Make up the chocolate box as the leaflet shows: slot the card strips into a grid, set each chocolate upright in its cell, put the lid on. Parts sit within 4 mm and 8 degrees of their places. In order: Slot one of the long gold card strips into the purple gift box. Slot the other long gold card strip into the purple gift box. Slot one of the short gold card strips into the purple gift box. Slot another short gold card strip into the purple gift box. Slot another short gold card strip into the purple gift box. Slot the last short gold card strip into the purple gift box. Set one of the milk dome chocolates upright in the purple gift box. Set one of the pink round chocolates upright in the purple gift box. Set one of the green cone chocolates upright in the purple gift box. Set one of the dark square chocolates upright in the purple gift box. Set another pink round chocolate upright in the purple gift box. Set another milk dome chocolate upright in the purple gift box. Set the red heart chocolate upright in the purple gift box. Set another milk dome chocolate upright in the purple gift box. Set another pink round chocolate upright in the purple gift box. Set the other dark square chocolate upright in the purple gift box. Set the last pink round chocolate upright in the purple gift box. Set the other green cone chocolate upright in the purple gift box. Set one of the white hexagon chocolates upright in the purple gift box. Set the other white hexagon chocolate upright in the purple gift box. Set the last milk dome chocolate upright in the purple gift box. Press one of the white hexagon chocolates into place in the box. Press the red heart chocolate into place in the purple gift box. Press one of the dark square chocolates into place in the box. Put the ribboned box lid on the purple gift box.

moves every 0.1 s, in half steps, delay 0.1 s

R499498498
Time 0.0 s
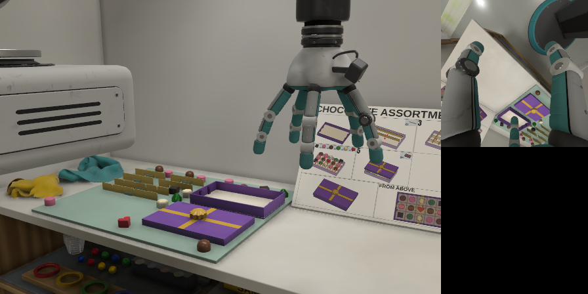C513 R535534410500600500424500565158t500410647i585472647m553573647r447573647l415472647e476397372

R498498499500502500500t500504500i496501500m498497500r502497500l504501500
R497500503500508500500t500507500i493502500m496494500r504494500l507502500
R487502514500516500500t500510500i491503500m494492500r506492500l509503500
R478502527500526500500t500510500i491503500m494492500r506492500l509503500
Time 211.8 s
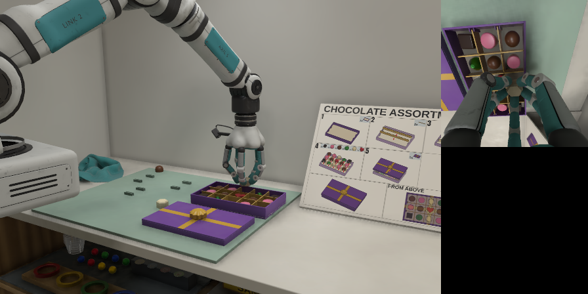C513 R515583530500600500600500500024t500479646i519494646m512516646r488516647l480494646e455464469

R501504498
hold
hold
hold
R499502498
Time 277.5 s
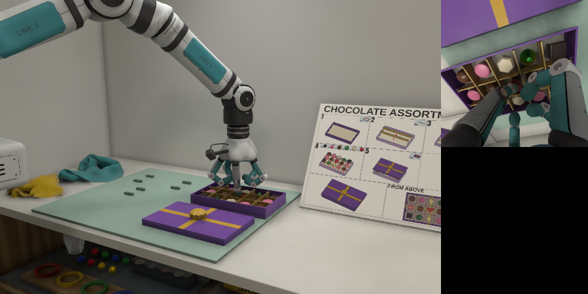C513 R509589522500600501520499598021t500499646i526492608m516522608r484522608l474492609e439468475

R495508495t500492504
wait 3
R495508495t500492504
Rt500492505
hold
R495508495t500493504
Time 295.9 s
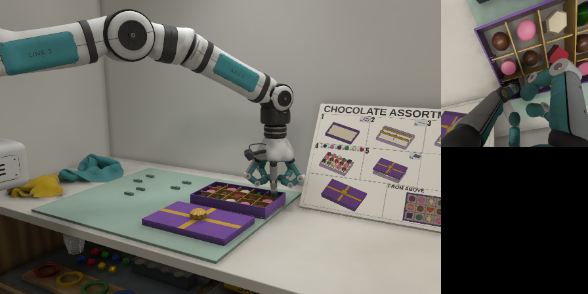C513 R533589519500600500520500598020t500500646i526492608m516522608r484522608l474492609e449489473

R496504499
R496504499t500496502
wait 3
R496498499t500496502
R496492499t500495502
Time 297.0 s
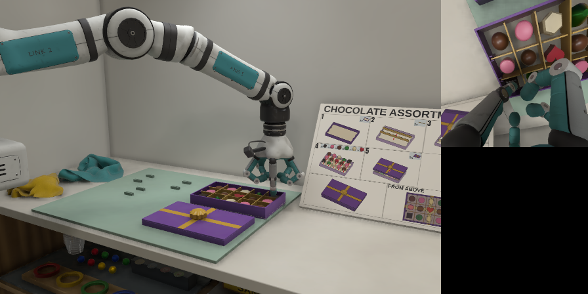C513 R533586519500600500520500598022t500496648i526492608m516522608r484522608l474492609e449487473

R499490498
hold
hold
hold
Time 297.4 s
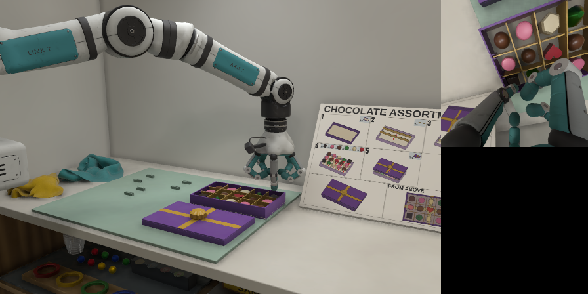C513 R533585519500600500520500598020t500499647i526492608m516522608r484522608l474492609e448487473

Rt500496502i501499504m501500504r499501504l499500504
Rt500474508i509497521m506507521r494508521l491497521
Rt500442509i532490537m520527537r480527537l468490537
Rt500430501i547485532m529540532r471540532l453485532
Rt500444493i549484515m530541515r470541515l452484515
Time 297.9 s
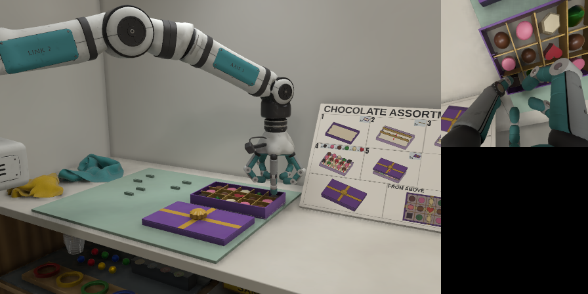C513 R533585519500600500520500598075t500458657i545486640m528538640r472538640l455485640e448487473

Rr481526502
Rt500483493m509512498l486495498
Rt500491497r497504499
hold
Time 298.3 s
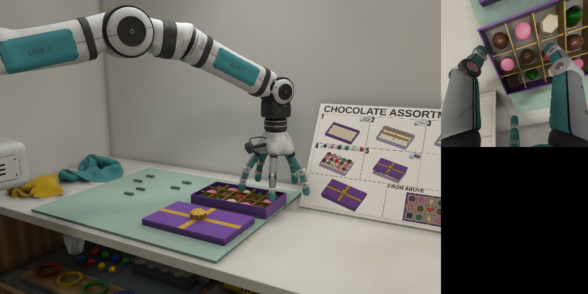C513 R533585519500600500520500598158t500413648i585473647m552572647r448572647l416472647e449487473

hold
R490486494
R480476489500498500500t500502500i498500500m499499500r501498500l501501500
R460468474500496500500t500506500i495501500m497496500r503496500l505502500
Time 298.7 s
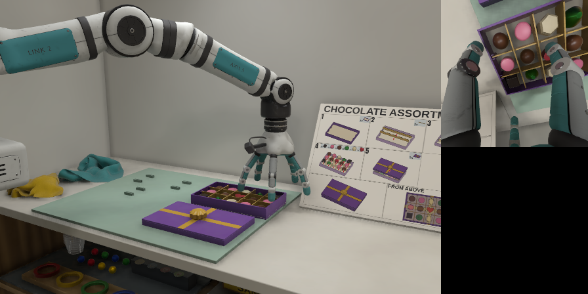C513 R532583518500600500520500598158t500410647i585473647m553572647r447572647l415472647e447483473

R439472461500494500500t500509500i492503500m495493500r505493500l508503500
R422478451500490500500t500510500i491503500m494492500r506492500l509503500
R410490444500484500500t500509500i491503500m494492500r506492500l509503500
R405496441498482501500t500507500i490503500m494492500r506492500l509503500
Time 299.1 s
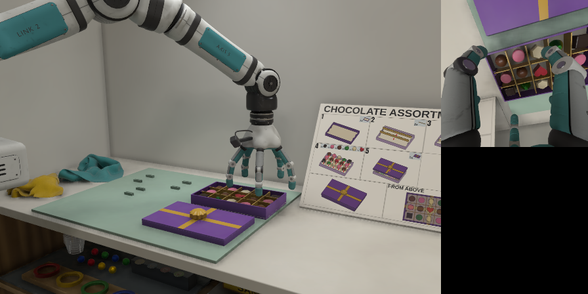C513 R519578510500600501514499599142t500421647i575476647m547564647r454564647l425476647e439462467

R403498440499480502500t500506500i490503500m493491500r506492500l510503500
R403498440499480502500t500505500i490503500m493491500r507491500l510503500
R405498439500482500500t500506500i490504500m493491500r507491500l510503500
R410498444500486500500t500507500i489504500m494491500r507491500l510503500
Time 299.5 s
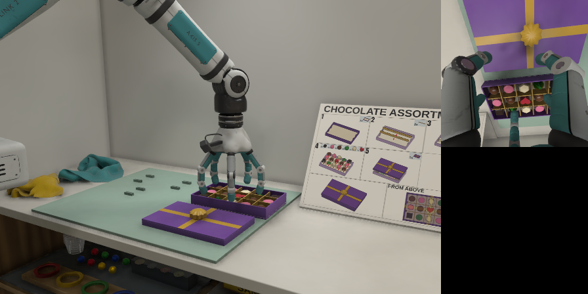C513 R499578497500600500499500600119t500429647i563479647m538553647r461553647l437479647e429447461

R420500449499490502500t500508500i489504500m494491500r506491500l510503500
R442500464499494502500t500508500i489503500m493491500r507491500l511503500
R467498478t500509500i489503500m493491500r507491500l511504500
R487498489t500509500i489503500m493491500r507490500l511504500
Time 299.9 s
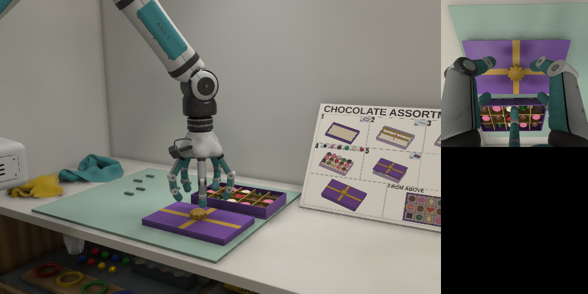C513 R485578488500600500493500600098t500438647i551483647m532544647r468544647l447483647e423441457

Rt500509500i489504500m493490500r507490500l511504500
Rt500509500i489504500m493490500r507490500l511504500
Rt500510500i494502500m497495500r503495500
Rt500510499i494502499m497496499r503495499l506502499
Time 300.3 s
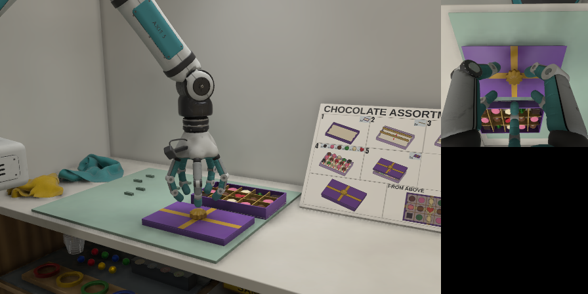C513 R484578487500600500493500600068t500451647i537488647m523531647r478531647l462488647e422440457

Rt500511499l504501499
Rt500507500i497501500m498498500r502498500
Rt500505500
Rt500501500i499500500m499499500r501499500l501500500
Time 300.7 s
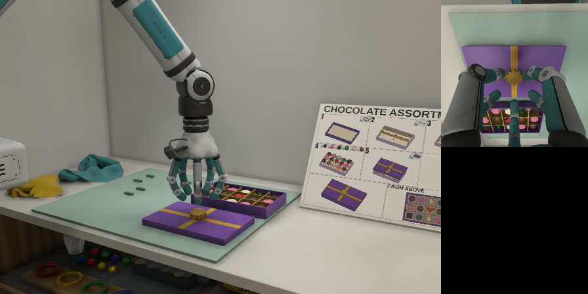C513 R484578487500600500493500600056t500462647i533489646m521529646r479528646l466489646e422440457

R498500499t500505498i494502498m496495498r504494498l507502498
Rt500503500i500500499m500499500r500499500l501500500
Rt500503499i497501499m498497499r502498499l502501499
R499500498t500500501i503499501m501502501r498503501l497499501
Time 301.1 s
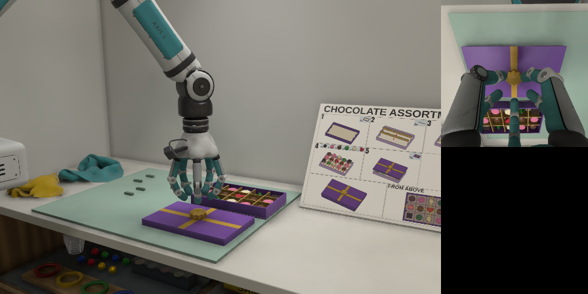C513 R483579487500600500493500600048t500466646i530490646m518526646r482525646l470490645e422440457

Rm501502501
hold
hold
R499502498
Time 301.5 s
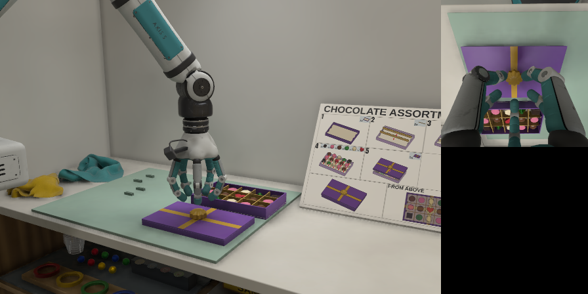C513 R483579487500600500493500600052t500466647i532490646m520527647r480527647l468490646e422440457

R501508498
R499522498
R499532498
R498538499
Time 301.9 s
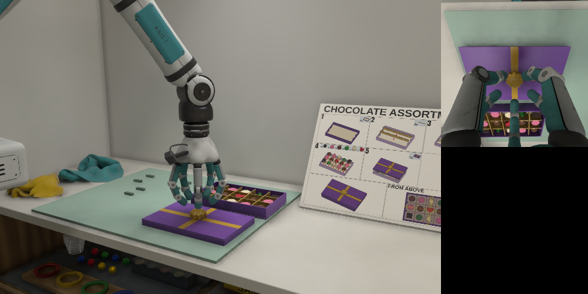C513 R484583486500600500493500600052t500466647i532490646m520527647r480528647l468489646e425442458

R500536500t500502500i499500500m499498500r501499500l501500500
R499528498t500506500i496501500m497495500r503496500l504501500
R499514498
R498504499t500506500i496502500m497495500r503496500l504501500
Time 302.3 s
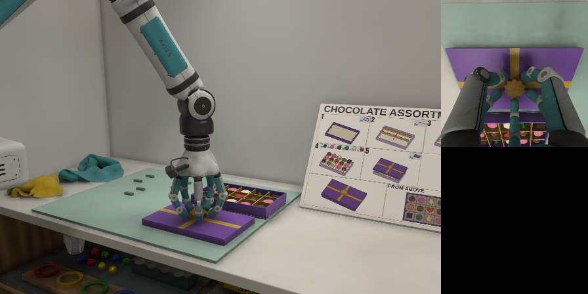C513 R484589487500600500493500600045t500470647i530490646m518525647r482526647l469490646e428445459

Rt500506500i496502500m497495500r503496500l504502500
Rt500506500i496502500m496496500r503496500l504502500
Rt500503500i495501500m496495500r503496500l504502500
Rt500500499i495501500m499499499r500499500l505501500
